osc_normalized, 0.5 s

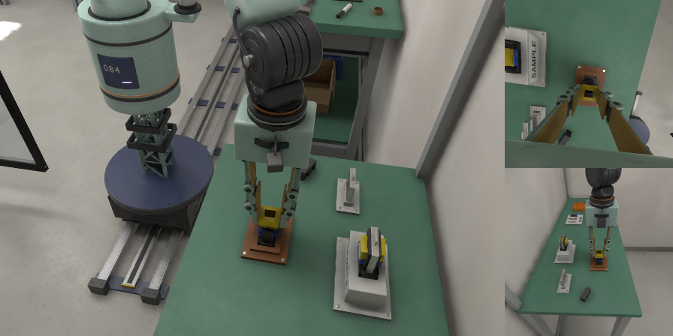R 704 596 78, 0 0 -100, 0 -100 0, 40. Camera 1191 649 676, -70 -13 -70, -19 98 1

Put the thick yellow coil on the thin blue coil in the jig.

[0.001, -0.001, -0.062, 0.000, 0.001, -0.014, 0.61]
